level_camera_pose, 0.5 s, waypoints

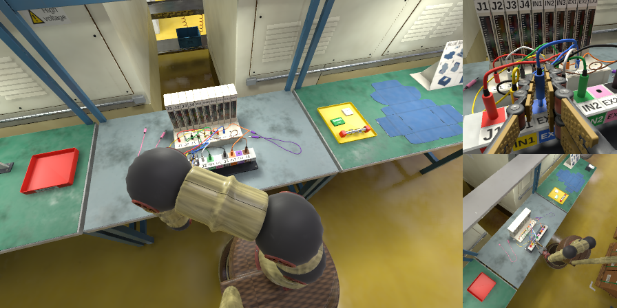R -169 760 428, 5 16 99, 100 -1 -5, 12. Base. Camera 923, 0 86 52, 100 0 0
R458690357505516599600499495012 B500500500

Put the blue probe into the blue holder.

R458692357505518598600498495007 B500499500
